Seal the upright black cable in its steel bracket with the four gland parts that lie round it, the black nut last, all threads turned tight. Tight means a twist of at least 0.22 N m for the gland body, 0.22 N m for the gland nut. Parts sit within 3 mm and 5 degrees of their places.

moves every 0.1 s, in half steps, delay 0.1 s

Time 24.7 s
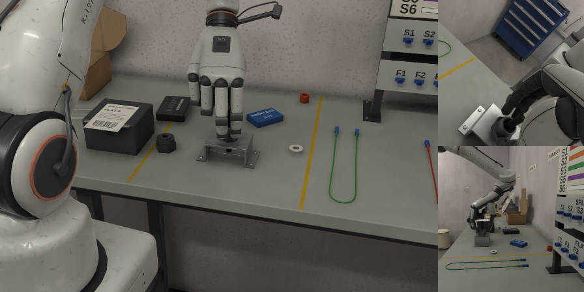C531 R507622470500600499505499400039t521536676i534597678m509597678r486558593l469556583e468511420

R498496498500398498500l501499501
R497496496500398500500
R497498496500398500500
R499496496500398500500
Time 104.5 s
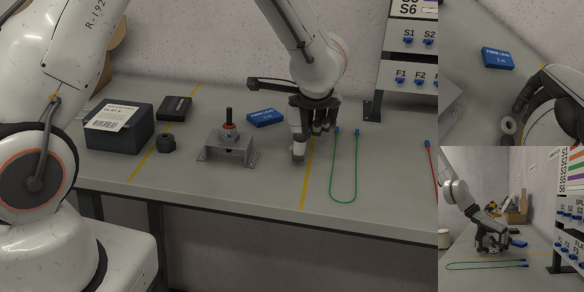C531 R545641476500600501517499599024t523535655i524598656m509562605r486557594l470556584e487504396

R500512498t501505500i501495500
hold
Ri500496501
Rt500502500i500496501
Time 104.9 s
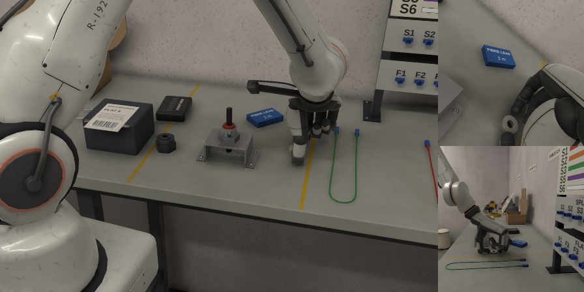C531 R545642476500600502517498599018t524539654i525594656m509562605r486557594l470556584e488505397

Ri500496501
Rt500502501i500496501
Rt500503501i500496501
Ri500496501
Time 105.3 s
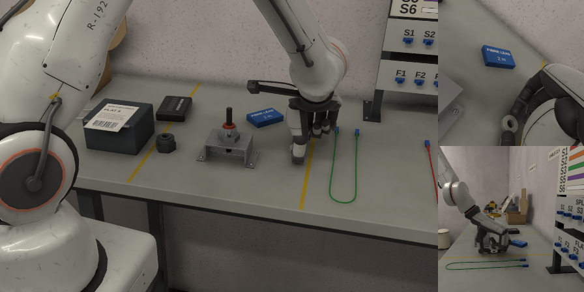C531 R545642476500600502517498599014t524541654i525590656m509562605r486557594l470556584e488505397

Rt500500499i500499500
Rt500501499m500500497r500500497l500500498
Rt500502499i500498499m500499495r500500496l501500496
Ri500498500r500500496
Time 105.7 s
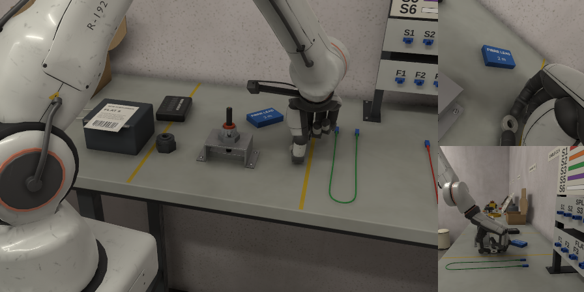C531 R545642476500600502517498599013t524541654i525589656m509562604r486557592l470556583e488505397

R497498496m500500496r500501496l501501497
R497490496
R498482498m500501497r500501497l500501498
R498476498
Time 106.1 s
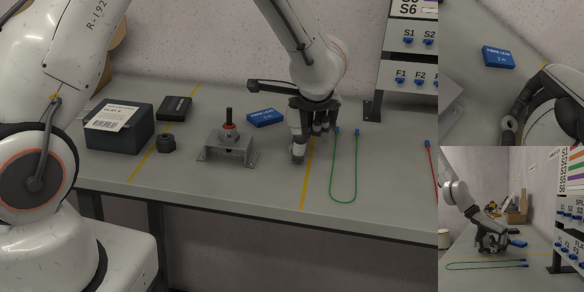C531 R545641476500600501517499599012t524542654i525589656m509562599r486558588l470557579e487504396

R498474498
R498468498i500497499
R496446499
R491418497
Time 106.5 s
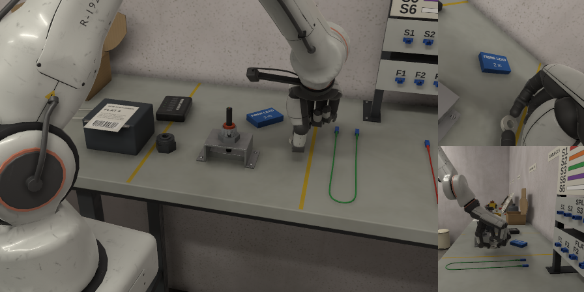C531 R544635476500600502517498599012t524542654i525588656m509562597r486558586l470557578e485502394

R472394493
R451386488
R424394485
R405418480
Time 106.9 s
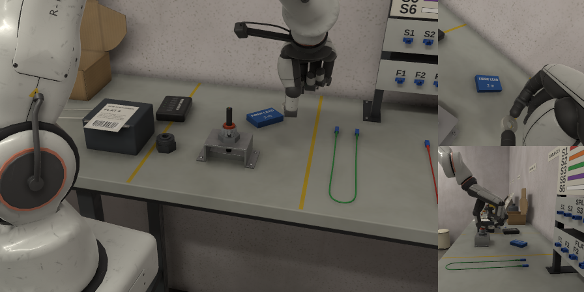C531 R537612475501600502517498598012t524542654i525588656m509562597r486558586l470557578e472493386

R391442478
R389464479
R410482483
R439492486
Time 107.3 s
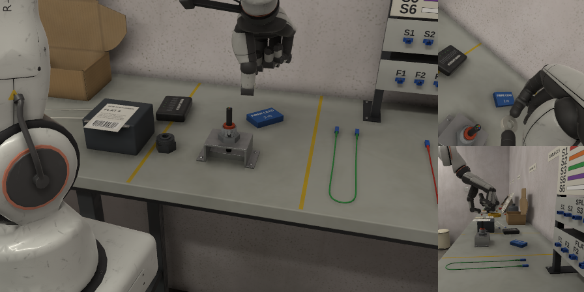C531 R515601470501600502517498598012t524542654i525588656m509562597r486558586l470557578e453487372

R470498493
R491500497
hold
hold
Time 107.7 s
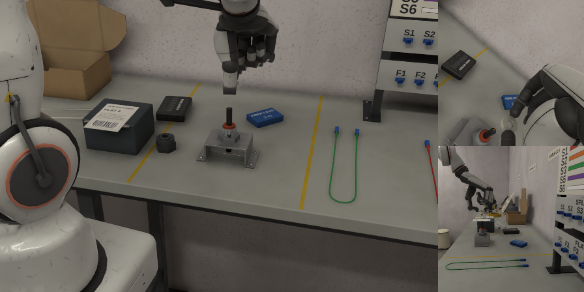C531 R509601469501600502517498599012t524542654i525588656m509562597r486558586l470557578e449486368

hold
hold
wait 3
R495514497506500497500
R491530495511500494500
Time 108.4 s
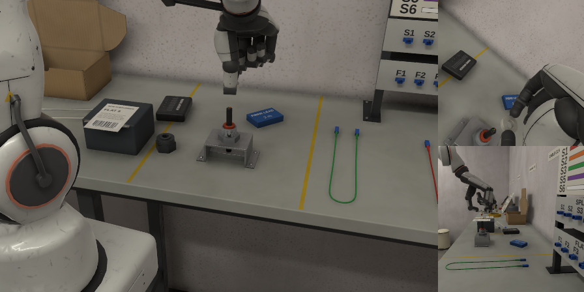C531 R509601469500600502517498599012t524542654i525588656m509562597r486558586l470557578e449486368

R487540494513500494500
R489540494511500494500
R495532495507500495500
R500520500
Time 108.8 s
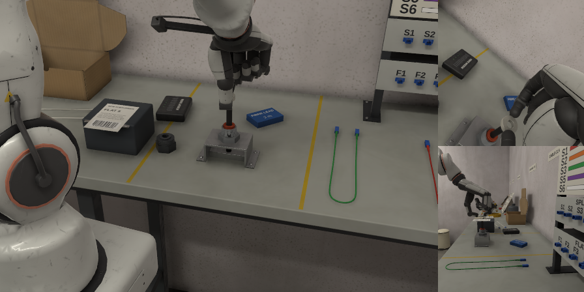C531 R507608469505599509516490598012t524542654i525588656m509562597r486558586l470557578e449486368

R503510504502500500500
R505510503
R505510503
R503508504
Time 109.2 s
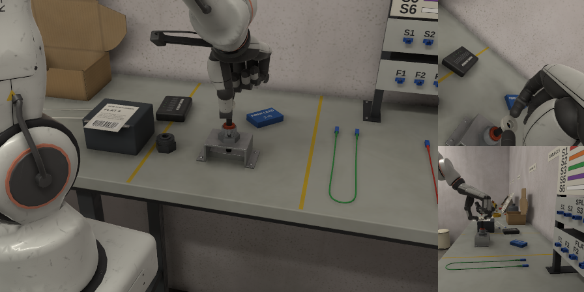C531 R508612470506599511516488598012t524542654i525588656m509562597r486558586l470557578e451486370

R500506502496500503500
R500506500491500508500
R500506500489500508500
R502506500489500508500
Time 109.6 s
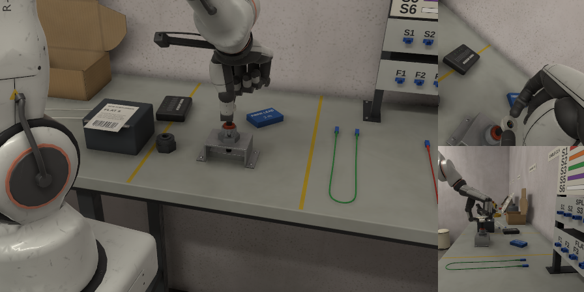C531 R508614470503600508517492598012t524542654i525588656m509562597r486558586l470557578e453487372

R500504498
R500502498498500502500
hold
hold
